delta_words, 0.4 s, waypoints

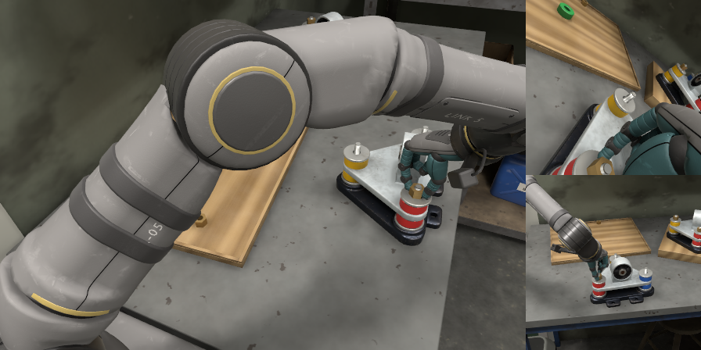R 199 421 424, 0 100 0, -47 0 88, 6, tips 9 26 105, 18 51 105, 5 38 59. Base. Camera 516, -4 67 74, 100 6 0

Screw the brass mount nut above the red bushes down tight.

R right 0 close 6t506498500i495503500m500500500 B500500500
